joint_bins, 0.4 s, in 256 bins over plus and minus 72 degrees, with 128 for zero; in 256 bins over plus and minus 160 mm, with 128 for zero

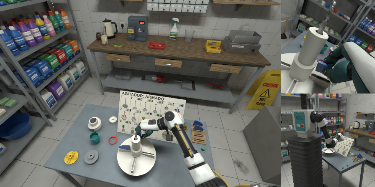R joints 8 17 94 72 -76 -55, 445 -145 168, 3 43 -90, 51 77 38, 0, tips 15 39 124, 24 53 125, 6 54 125, -10 43 56, -22 42 51. Torso joints 455. Base. Head -18 42. Camera 71 -29 845, 71 -23 -67, -31 -95 0

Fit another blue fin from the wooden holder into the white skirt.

128 128 128 128 128 128 0 128 128 128 128 128 128 128 128 128 128 128 128 128 128 128 128 128 128 128 128 128
